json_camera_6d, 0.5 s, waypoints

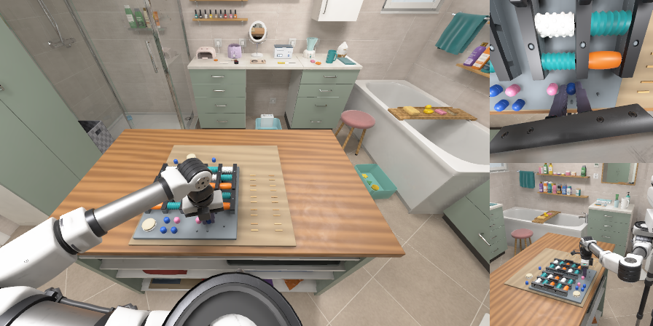R -120 187 592, 0 71 70, 98 -14 14, 16. Base. Camera 586, 0 -71 -70
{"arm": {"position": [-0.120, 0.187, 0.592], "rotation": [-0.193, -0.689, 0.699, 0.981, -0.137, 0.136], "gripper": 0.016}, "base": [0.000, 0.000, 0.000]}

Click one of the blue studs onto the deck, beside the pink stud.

{"arm": {"position": [-0.120, 0.195, 0.598], "rotation": [-0.193, -0.688, 0.699, 0.981, -0.136, 0.137], "gripper": 0.000}, "base": [0.000, 0.000, 0.000]}
